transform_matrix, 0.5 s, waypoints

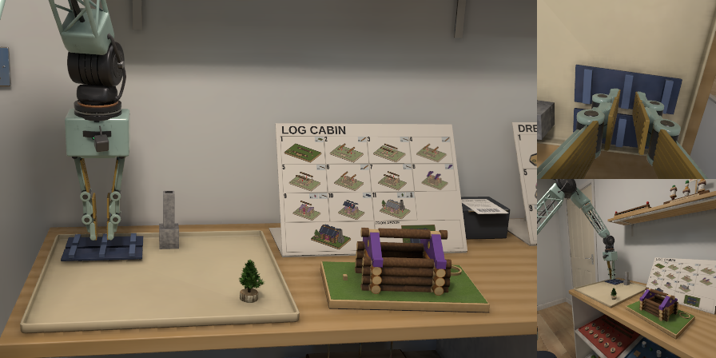R 723 -186 892, 9 0 -100, 2 100 0, 20. Base. Camera -665 -278 1355, 95 -17 -25, -17 -98 3
matrix: -0.996 0.016 0.091 0.723 0.016 1.000 0.001 -0.186 -0.090 0.003 -0.996 0.892; gripper: 0.020
base: 0.000 0.000 0.000

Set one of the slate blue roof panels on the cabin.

matrix: -0.996 0.015 0.090 0.723 0.016 1.000 0.002 -0.187 -0.090 0.003 -0.996 0.861
